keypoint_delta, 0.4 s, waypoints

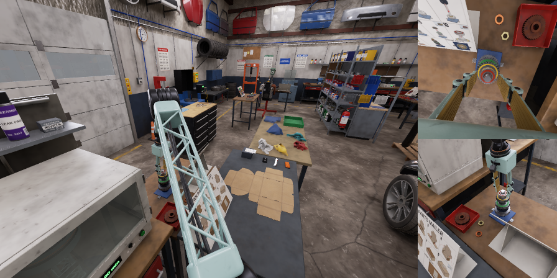R -373 761 1034, -11 99 5, -40 0 -92, 66. Camera 989, 0 43 90, 100 0 0

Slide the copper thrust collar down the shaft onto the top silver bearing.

R516449491501501494504500502
